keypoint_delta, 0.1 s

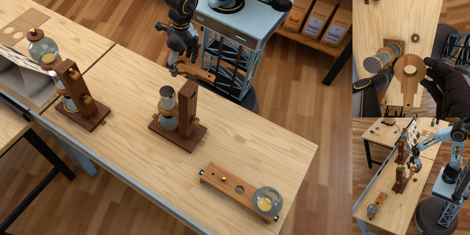R 5 816 743, 1 100 -1, 52 0 86, 78, tips 0 -54 176, 30 38 178, 0 47 178, -30 35 178. Camera 1116, -2 86 52, 100 2 0

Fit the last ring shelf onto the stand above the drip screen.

R448483504503501516493500487t500521498i500489498m500489499r500489498
